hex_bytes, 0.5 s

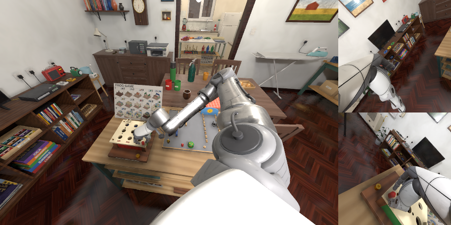R -160 593 386, -7 99 10, -98 -5 -19, 16, tips 15 28 134, 17 73 135, 7 46 77, -11 42 71. L -511 227 -141, 0 100 0, 84 -1 -55, 104, tips 9 10 133, 25 -112 135, 6 -113 135, -11 -113 131. Base. Head -42 42. Camera 719, 0 67 74, 100 0 0

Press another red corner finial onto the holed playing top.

7A27A572D8047FF81CEF18068747E68077B17F07FA7FB8108018127F6800800800800800800000800800800800800800800800800800800800800800800800800
